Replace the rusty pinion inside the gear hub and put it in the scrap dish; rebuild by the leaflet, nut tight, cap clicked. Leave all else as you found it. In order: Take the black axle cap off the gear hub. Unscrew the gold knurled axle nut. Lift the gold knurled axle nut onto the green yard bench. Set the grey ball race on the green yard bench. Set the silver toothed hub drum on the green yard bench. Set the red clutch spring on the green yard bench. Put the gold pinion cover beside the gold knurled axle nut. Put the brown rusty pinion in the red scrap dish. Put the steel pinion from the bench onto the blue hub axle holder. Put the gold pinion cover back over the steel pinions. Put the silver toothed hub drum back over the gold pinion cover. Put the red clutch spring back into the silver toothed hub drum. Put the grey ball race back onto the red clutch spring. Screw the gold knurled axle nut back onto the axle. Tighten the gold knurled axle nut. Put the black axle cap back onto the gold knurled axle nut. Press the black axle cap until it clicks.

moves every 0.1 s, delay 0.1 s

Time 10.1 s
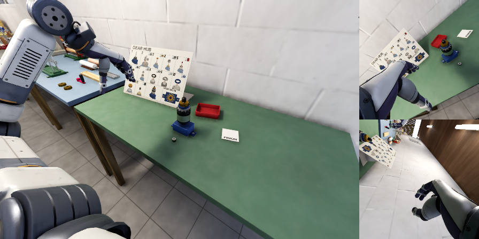C537 R587504323536529589420460545027t515525625i523567625m506568625r490540566l478539560e624521199 L445551369500600500440500420096t515512623i521394624m504394625r487393622l472396602e384559313 E536537

R561549460476521525500e506526469
R551548455476519523500e503523470
R541547453477516521500e501521471
R531543452478514520500e500521473
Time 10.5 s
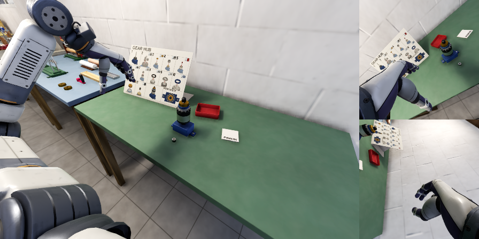C537 R613526307540569560455458579027t515525625i523567625m506568625r490540566l478539560e626532186 L445551369500600500440500420096t515512623i521394624m504394625r487393622l472396602e384559313 E536537

R523540452480512519500
R516535453481510518500
R511531455482508516500
R507526458484506514500
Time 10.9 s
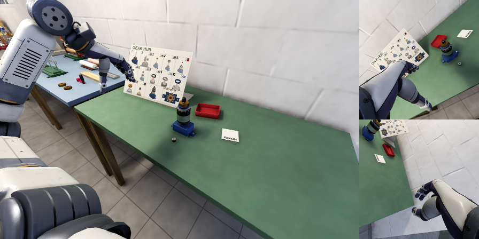C537 R623543286526591531480474594027t515525625i523567625m506568625r490540566l478539560e625540175 L445551369500600500440500420096t515512623i521394624m504394625r487393622l472396602e384559313 E536537

R504522462486505513500
R502518466488504511500
R500514471490503509500
R499511476492502507500
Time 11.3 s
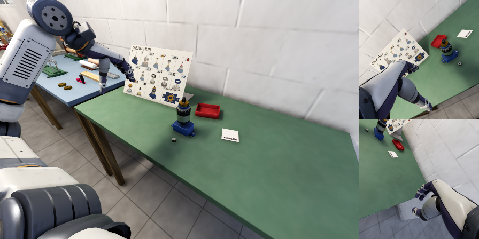C537 R624553269510599511490490599027t515525625i523567625m506568625r490540566l478539560e623544167 L445551369500600500440500420096t515512623i521394624m504394625r487393622l472396602e384559313 E536537

R499508482493502506500
R499506487495501504500
R500503492497501503500
hold
